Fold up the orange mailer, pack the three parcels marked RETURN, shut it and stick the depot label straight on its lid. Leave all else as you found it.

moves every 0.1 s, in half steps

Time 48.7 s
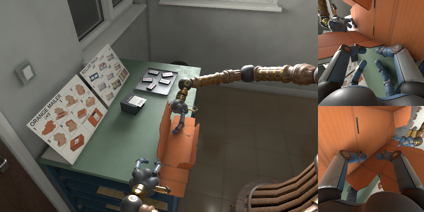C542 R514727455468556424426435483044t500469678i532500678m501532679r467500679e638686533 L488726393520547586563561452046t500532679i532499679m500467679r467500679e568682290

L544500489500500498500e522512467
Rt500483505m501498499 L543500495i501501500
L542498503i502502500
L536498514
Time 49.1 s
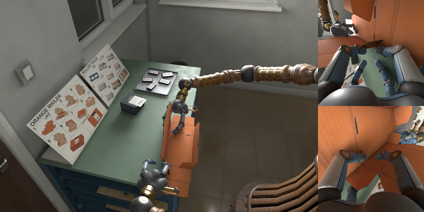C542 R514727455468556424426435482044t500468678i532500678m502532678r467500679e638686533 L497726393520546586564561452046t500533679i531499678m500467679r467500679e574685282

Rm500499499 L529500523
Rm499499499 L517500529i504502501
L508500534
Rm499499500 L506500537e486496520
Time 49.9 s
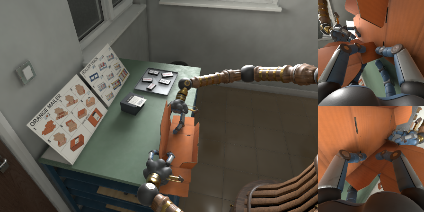C542 R514727455469556424426435482046t500468678i532500678m500533679r467500679e638686533 L502726406521546586563561452046t500533679i536502680m500467679r467500679e573687286

L507498530t500498500i498498500m500503500r503500500
L505498519t500492500m500508500r509500500
L501498506t500488500m500512500r512500500
Rm501498499 L498500502t500488500i499499499m500512500r513500500
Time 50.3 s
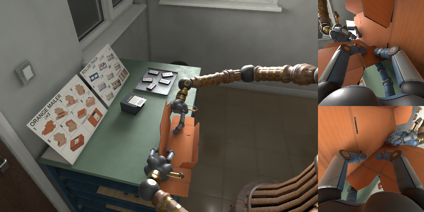C542 R514727455469556424426435482046t500468678i532500678m499533679r467500679e638686533 L503726410521546586563561452030t500525680i534500679m500475679r476500679e573687288

L498500502t500501500m500512500r511500500
L498498502t500495496i489500496m500507495r507500495
Rm502497499 L498498502t500489492i480500491m500513489r514500489
L498500500t500482490i474500487m500518485r518500485
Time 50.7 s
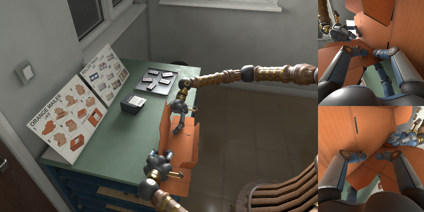C542 R514727455469556423426435483046t500468678i532500678m499533679r467500679e638686533 L502726410521546586563561452014t500520677i521500674m500487673r488500673e572687288

L498498500t500491496i488500495m500507495r507500495
Lt500491496m500507496r507500496
L498498498t500490494i492499496m500509494r509501494
Rt500484504 Lt500488493i489498494m500512493r512501492
Rt500484504
Rt500485505
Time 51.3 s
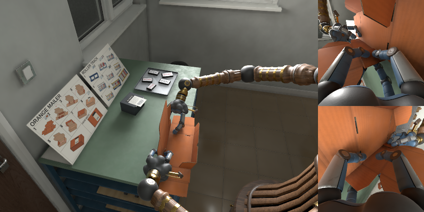C542 R514727455468556423426435483046t500468677i532500678m499533679r467500679e638686533 L502727410521546586563561452012t500519676i518501673m499487673r488499673e572687289

Rt500490504r501500500
Rt500499501i495500498m501494498r505500498 Li489498493
Rt500504499i491500496m501490496r510500496
Ri491500496
Ri495500498m501491496r506500497
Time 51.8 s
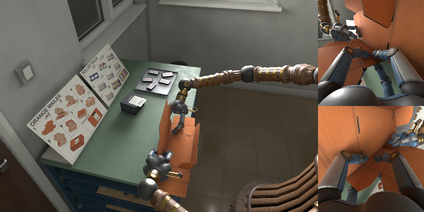C542 R514728455468556424426435483038t500474676i524500675m500531678r473501676e638686533 L501727410521546586563561452012t500518676i519501673m499487673r488499673e572687289

Rt500498501i501500501m500495498r502499499 Li489497493m500511493
Rt500496502i504500502m500497499r499499501
Rt500495502i505500502m500498499r498499501 Lr512502492
R505504497t500494502i504500502m501499500r498499501 Lt499489493
